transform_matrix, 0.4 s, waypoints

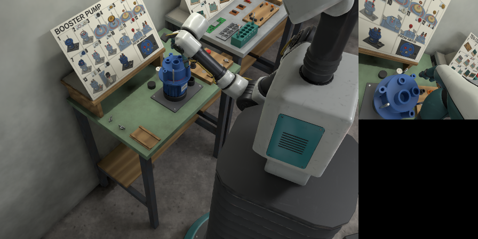R 472 -344 1013, -1 0 -100, 74 -67 -1, 96, tips 15 -18 121, 21 107 124, 4 111 123, -12 112 119, -28 109 99. Base. Camera 16 596 1898, 28 -57 -77, -90 -44 0
matrix: 0.668 0.744 -0.011 0.472 0.745 -0.668 -0.001 -0.344 -0.008 -0.008 -1.000 1.013; gripper: 0.096; thumb: 0.015 -0.018 0.121; index: 0.021 0.107 0.124; middle: 0.004 0.111 0.123; ring: -0.012 0.112 0.119; little: -0.028 0.109 0.099
base: 0.000 0.000 0.000

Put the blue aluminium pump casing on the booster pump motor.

matrix: 0.668 0.744 -0.011 0.472 0.744 -0.668 -0.001 -0.344 -0.008 -0.007 -1.000 1.014; index: 0.021 0.111 0.121
base: 0.033 0.043 -0.082
